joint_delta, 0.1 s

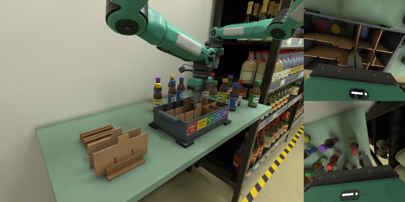R joints 50 38 -31 46 48 -88 -8, 696 -559 192, 1 0 -100, 0 -100 0, 44. L joints 62 -4 -105 75 -116 72 -89, 457 -148 88, 0 0 -100, 8 -100 0, 2. Torso joints 858. Base. Camera 7 407 353, 77 -53 -35, -56 -83 2

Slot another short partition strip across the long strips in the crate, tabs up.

R501499500498500501499500 L497498499494499497498498
